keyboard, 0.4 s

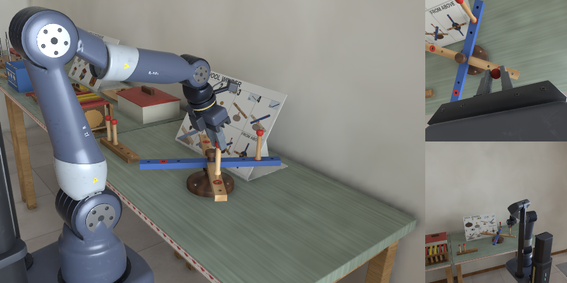R 27 420 1012, 32 91 27, 64 1 -77, 20. Base. Camera 625, 1 38 92, 100 -3 0

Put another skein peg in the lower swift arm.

> d2 f1 s1 x11
